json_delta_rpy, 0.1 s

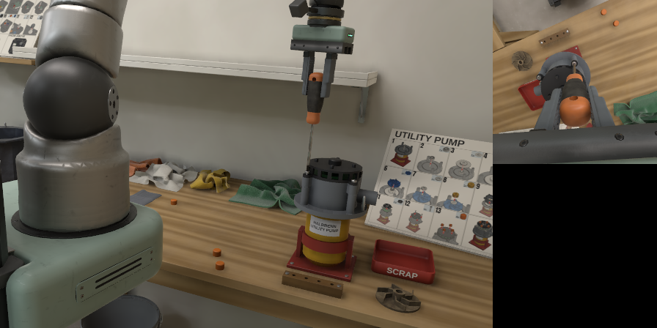R 467 -175 391, 1 2 -100, 12 99 2, 31. Base. Camera -325 -480 448, 84 48 -25, 51 -86 7

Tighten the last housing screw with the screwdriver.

{"arm": {"position": {"x": -0.5, "y": 0.2, "z": 5.0}, "rotation": {"roll": 0.0, "pitch": -0.1, "yaw": 1.7}, "grip": 0.20}}
